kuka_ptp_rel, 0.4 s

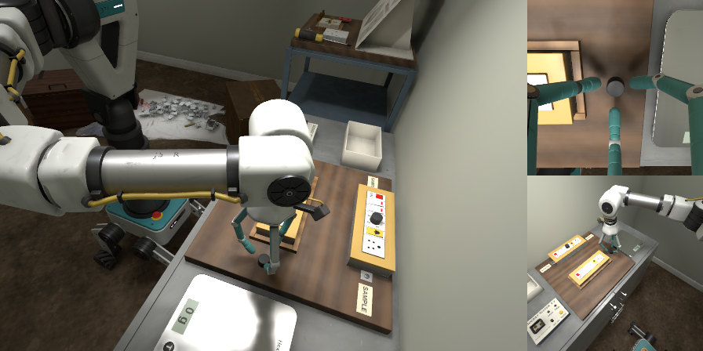R joints 90 48 -83 75 -95 91 -37, 640 -285 60, 0 0 -100, -45 -89 0, 40, tips 0 -26 200, 23 13 199, -23 13 200. Torso joints 269. Camera 721 -573 560, -23 69 -69, 93 37 6

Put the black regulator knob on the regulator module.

PTP_REL {A1 -1.46, A2 -0.11, A3 -0.30, A4 -0.40, A5 -0.57, A6 -1.64, A7 -0.25}
GRIP(40.1)
